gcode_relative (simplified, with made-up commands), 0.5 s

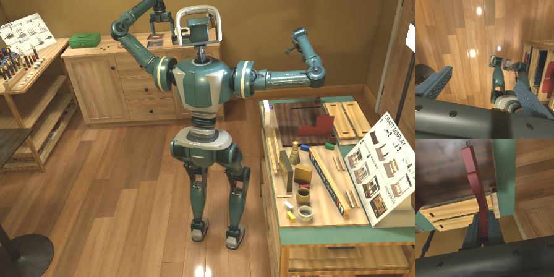R 367 -487 1090, 9 -30 -95, 96 28 0, 12. L 332 334 1273, 0 0 -100, 0 -100 0, 110. Base. Camera -1511 -597 2014, 75 30 -59, 31 -95 -9

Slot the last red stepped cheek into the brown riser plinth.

T1 G91 G1 X-4.7 Y-2.9 Z-40.3 A0.0 B0.0 C0.0 S6.7
